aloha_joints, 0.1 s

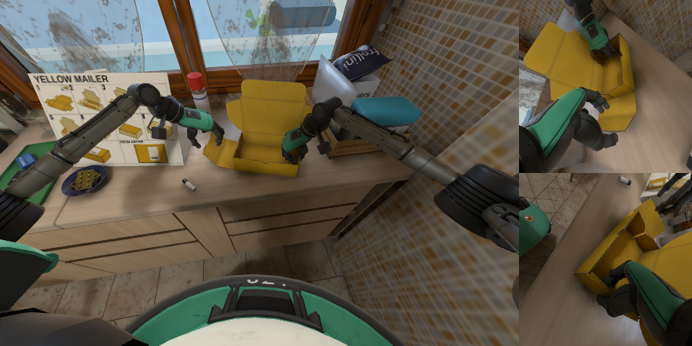R joints 61 33 -66 83 71 -71 -50, 528 -104 26, 19 -30 -94, 4 95 -30, 4, tips 18 36 123, 22 55 122, 7 55 121, -10 44 56, -22 42 50. L joints 45 52 -41 96 81 -66 -45, 517 206 93, 17 6 -98, -35 94 0, 50, tips 15 -14 125, 24 -79 125, 6 -79 125, -10 -41 66, -21 -39 59. Torso joints 344. Base. Head 3 50. Camera 89 5 494, 61 4 -79, 6 -100 0
[0.788, 0.900, -0.719, 1.683, 1.416, -1.160, -0.779, 0.52, 0.015, -0.014, 0.125, 0.024, -0.079, 0.125, 0.006, -0.079, 0.125, -0.010, -0.041, 0.066, -0.021, -0.039, 0.059, 1.066, 0.568, -1.155, 1.444, 1.238, -1.240, -0.866, 0.04, 0.018, 0.036, 0.123, 0.022, 0.055, 0.122, 0.007, 0.055, 0.121, -0.010, 0.044, 0.056, -0.022, 0.042, 0.050, 0.344, 0.000, 0.000, 0.000, 0.059, 0.876]

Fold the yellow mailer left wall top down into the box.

[0.850, 0.818, -0.732, 1.527, 1.430, -1.192, -0.888, 0.52, 0.015, -0.014, 0.125, 0.024, -0.079, 0.125, 0.006, -0.079, 0.125, -0.010, -0.041, 0.066, -0.022, -0.039, 0.059, 1.059, 0.559, -1.167, 1.422, 1.231, -1.235, -0.873, 0.00, 0.020, 0.071, 0.104, 0.020, 0.043, 0.117, 0.006, 0.045, 0.116, -0.010, 0.043, 0.056, -0.021, 0.042, 0.051, 0.344, 0.000, 0.000, 0.000, 0.059, 0.876]
